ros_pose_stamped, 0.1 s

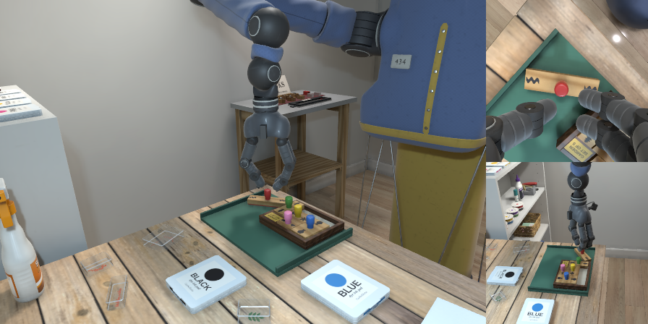R 674 -118 83, 0 1 -100, -57 82 1, 22, tips 0 -23 177, 15 21 178, -15 21 178. Camera 1267 473 441, -61 -71 -34, -74 67 -5
pose: {position: {x: 0.6738, y: -0.1175, z: 0.0828}, orientation: {x: -0.297, y: 0.955, z: 0.007, w: 0.001}}
gripper: {position: 0.0215}
thumb: {thumb_x: 0.0000, thumb_y: -0.0226, thumb_z: 0.1769}
index: {index_x: 0.0152, index_y: 0.0215, index_z: 0.1782}
middle: {middle_x: -0.0152, middle_y: 0.0214, middle_z: 0.1781}

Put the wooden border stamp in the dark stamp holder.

pose: {position: {x: 0.6703, y: -0.1338, z: 0.0794}, orientation: {x: -0.297, y: 0.955, z: 0.003, w: 0.000}}
gripper: {position: 0.0214}
thumb: {thumb_x: 0.0000, thumb_y: -0.0227, thumb_z: 0.1770}
index: {index_x: 0.0152, index_y: 0.0211, index_z: 0.1781}
middle: {middle_x: -0.0152, middle_y: 0.0212, middle_z: 0.1782}
